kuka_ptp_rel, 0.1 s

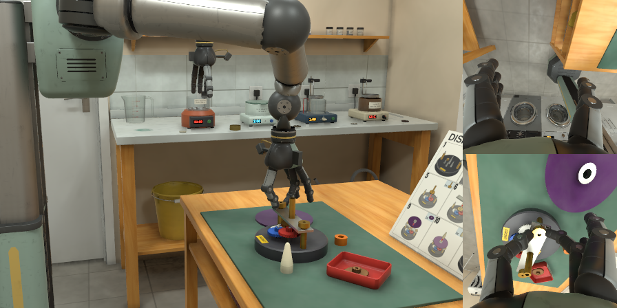R joints 85 31 -106 99 -72 -8 135, 496 -148 950, 0 -1 -100, 92 39 -1, 17, tips 0 -19 144, 23 78 145, 0 16 145, -23 79 145. L joints -20 129 9 116 -58 25 -137, 441 429 1165, 0 0 -100, 0 -100 0, 126, tips 0 76 145, 23 -74 147, 0 -74 147, -23 -74 147. Torso joints 876. Base. Camera 59 -1200 1320, 27 94 -22, 96 -28 1

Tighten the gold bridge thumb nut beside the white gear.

R: PTP_REL {A1 -0.97, A2 0.18, A3 1.27, A4 -0.35, A5 -0.86, A6 -0.52, A7 7.87}
R: GRIP(5.1)
R: SET_thumb({thumb_x 0.0, thumb_y -6.0, thumb_z 2.0})
R: SET_middle({middle_x 0.0, middle_y 8.6, middle_z 3.1})
L: PTP_REL {A1 -0.09, A2 0.01, A3 0.03, A4 -0.01, A5 0.04, A6 -0.04, A7 0.03}
